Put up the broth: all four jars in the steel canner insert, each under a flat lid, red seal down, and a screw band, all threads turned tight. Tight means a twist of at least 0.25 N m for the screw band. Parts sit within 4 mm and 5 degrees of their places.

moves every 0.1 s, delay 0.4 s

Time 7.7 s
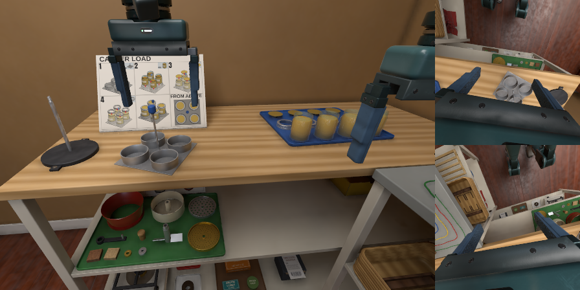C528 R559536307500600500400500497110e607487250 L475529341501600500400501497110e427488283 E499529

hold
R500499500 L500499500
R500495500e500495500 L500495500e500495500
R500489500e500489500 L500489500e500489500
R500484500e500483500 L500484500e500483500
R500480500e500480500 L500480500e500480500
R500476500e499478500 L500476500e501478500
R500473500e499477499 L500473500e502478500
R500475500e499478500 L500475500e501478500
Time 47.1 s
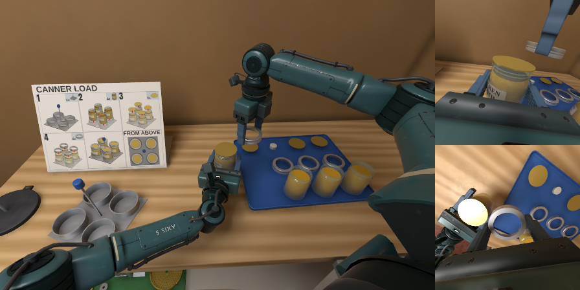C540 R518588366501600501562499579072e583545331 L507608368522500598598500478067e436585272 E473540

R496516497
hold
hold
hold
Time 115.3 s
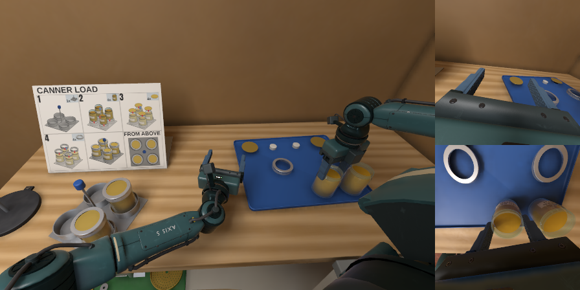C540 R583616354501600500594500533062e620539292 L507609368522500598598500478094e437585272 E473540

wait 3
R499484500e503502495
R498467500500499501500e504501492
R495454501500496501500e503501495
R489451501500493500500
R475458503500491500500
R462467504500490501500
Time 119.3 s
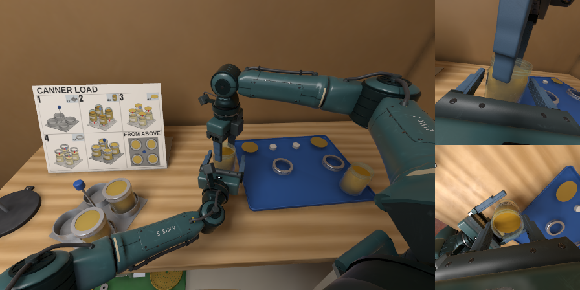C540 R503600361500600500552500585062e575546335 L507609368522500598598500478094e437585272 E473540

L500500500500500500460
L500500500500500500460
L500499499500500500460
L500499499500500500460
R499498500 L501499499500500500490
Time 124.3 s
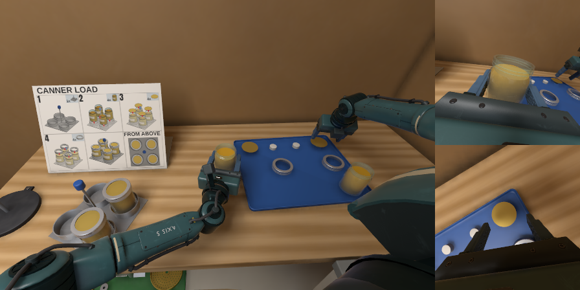C540 R602622408508590543598500480079e606549313 L507609368521500598598500479067e437585272 E473540

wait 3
R497509506e492503509
R495518512e484506516
R496520512e484510514
R500516509e487512511
R502513506e489509508
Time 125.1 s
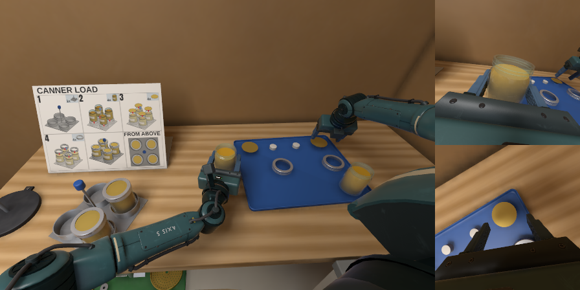C540 R602623408508590543598500481079e605549314 L507609368521500598598500479067e437585272 E473540

R501509504500500500500
R500505502
hold
hold
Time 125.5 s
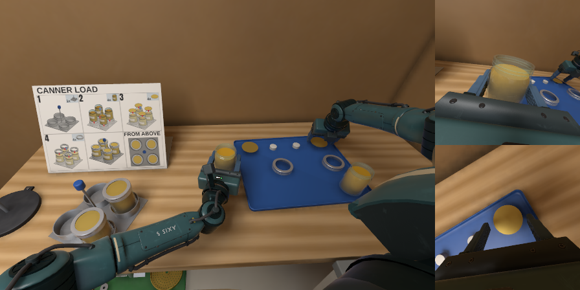C540 R601631413508590543598500481079e599554319 L507609368521500598598500479067e437585272 E473540

hold
R501500500500500500481
hold
hold
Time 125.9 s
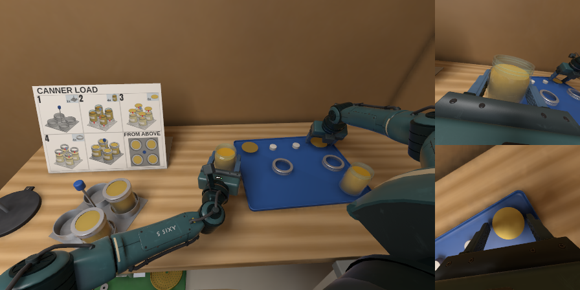C540 R601633414508590543598500481079e597554320 L507609368521500598598500479067e437585272 E473540

hold
hold
hold
R499500499500500500494
hold
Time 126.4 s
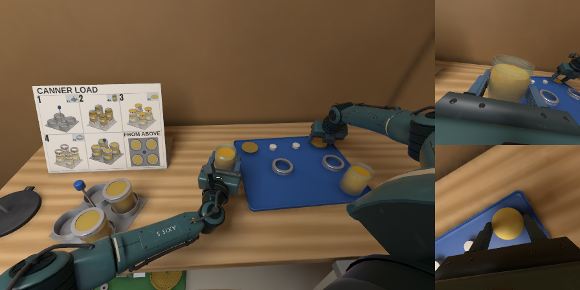C540 R601633414508590543598500481064e597555320 L507609368521500598598500479067e437585272 E473540

R500500500
hold
hold
hold
hold
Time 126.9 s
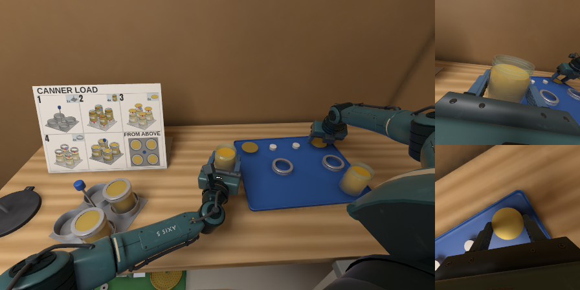C540 R601633413508590543598500481064e597554320 L507609368522500598598500478067e437585272 E473540

R496486496500498500500
R490474490500496500500
R481471478500492500500
R471477468500488500500
R466480463500485501500
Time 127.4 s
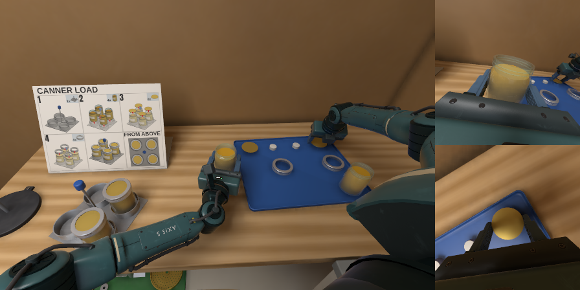C540 R600631413508590543598500482064e599553319 L507609368522500598598500478067e437585271 E473540

R464482462499484501500
R464483462499483500500
R463483462499481500500
R461483463499480501500
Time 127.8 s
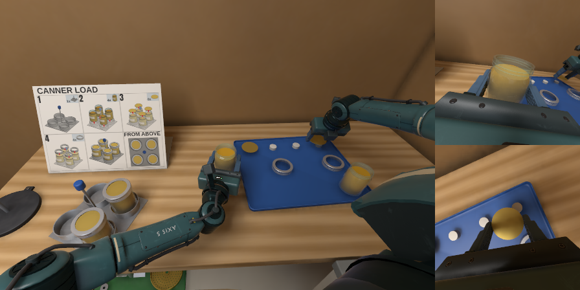C540 R590620401501590544600500497064e610546308 L507609368522500598598500478067e437585272 E473540

R460483465499480501500
R457483468499479501500
R455483470499479501500
R453482474499479501500
